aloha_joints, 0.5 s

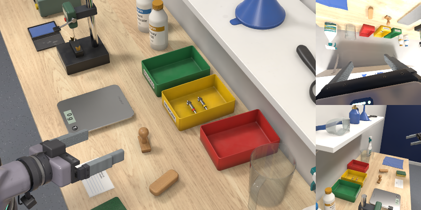R joints 22 17 129 57 87 -2, 454 93 366, 41 86 -31, -91 37 -20, 110. Torso joints 272. Camera 866 -547 1231, -28 65 -71, 93 36 -3
[0.391, 0.301, 2.255, 0.998, 1.517, -0.041, 1.00, 0.272]

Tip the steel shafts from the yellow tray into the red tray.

[0.135, 0.220, 2.163, 0.976, 1.142, 0.130, 1.00, 0.272]
